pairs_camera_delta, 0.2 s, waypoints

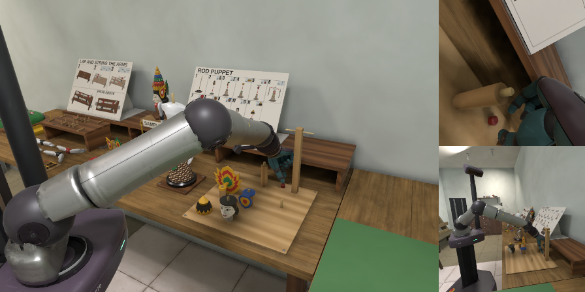R 223 107 1059, 36 89 28, 35 -40 85, 15, tips 15 26 125, 16 68 126, 6 43 74, -10 41 66, -21 39 59. Base. Camera 592, -4 -91 -42

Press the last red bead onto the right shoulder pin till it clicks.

position x=+0 y=+12 z=+6 grip=-1 thumb thumb_x=+0 thumb_y=+1 thumb_z=+0 index index_x=+0 index_y=+0 index_z=+0 middle middle_x=+0 middle_y=+0 middle_z=+0 ring ring_x=+0 ring_y=+0 ring_z=+0 little little_x=+0 little_y=+0 little_z=+0
